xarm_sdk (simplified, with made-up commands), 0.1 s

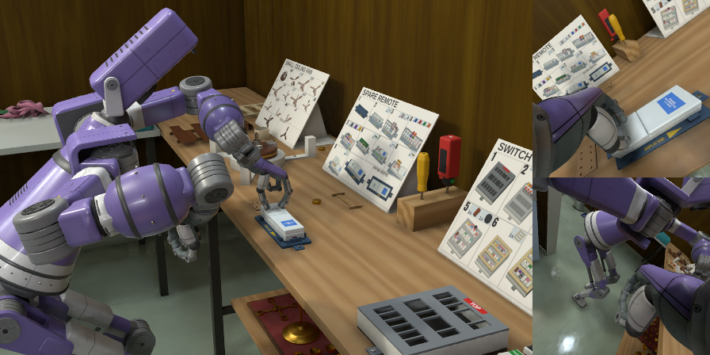R 167 -438 138, 0 0 -100, -17 99 0, 0, tips 17 41 103, 20 51 106, 7 44 66, -10 42 58. L 504 -59 58, 0 -1 -100, -100 2 0, 25, tips 15 -27 124, 24 -67 125, 6 -67 125, -10 -40 66. Base. Camera -75 -1527 696, 33 88 -34, 93 -36 -3
right.set_servo_cartesian([166.6, -438.3, 138.3, 179.9, 0.0, -170.3])
right.set_gripper_position(0)
right.move_thumb(17.4, 40.7, 103.4)
right.move_index(20.5, 50.9, 105.6)
right.move_middle(6.8, 44.2, 65.7)
right.move_ring(-10.3, 41.8, 58.1)
left.set_servo_cartesian([503.6, -59.2, 57.9, 179.9, -0.8, -91.4])
left.set_gripper_position(220)
left.move_thumb(14.5, -27.1, 123.7)
left.move_index(23.7, -66.6, 124.9)
left.move_middle(6.5, -67.2, 124.7)
left.move_ring(-9.9, -40.2, 66.4)
base.move(0.0, 0.0, 0.0)

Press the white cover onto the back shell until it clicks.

right.set_servo_cartesian([168.0, -438.6, 138.0, 179.9, 0.0, -170.3])
right.move_thumb(20.4, 55.7, 93.4)
right.move_index(23.5, 36.9, 95.6)
right.move_middle(6.8, 44.1, 62.7)
right.move_ring(-10.3, 42.8, 56.2)
left.set_servo_cartesian([503.5, -59.1, 59.9, 179.7, -0.3, -91.4])
left.set_gripper_position(589)
left.move_thumb(16.5, -4.1, 123.7)
left.move_index(23.7, -92.6, 123.9)
left.move_middle(5.5, -92.2, 124.7)
left.move_ring(-9.9, -40.2, 66.5)
base.move(0.0, -0.1, 0.0)
